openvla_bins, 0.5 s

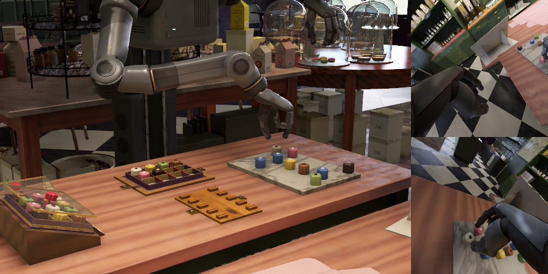R 195 -8 1646, 2 96 27, 100 -3 4, 18, tips 16 22 123, 26 71 125, 6 43 75, -13 40 67. L 356 -300 1876, 1 96 27, -72 -18 67, 32, tips 17 -23 124, 26 -71 125, 6 -71 124, -15 -72 121. Camera 506, -1 -96 -27

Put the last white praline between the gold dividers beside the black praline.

128 140 131 129 127 127 47 128 128 128 128 128 128 128 128 128 128 128 128 128 128 128 128 128 128 84 128 128 128 128 128 128 128 128 128 128 128 128
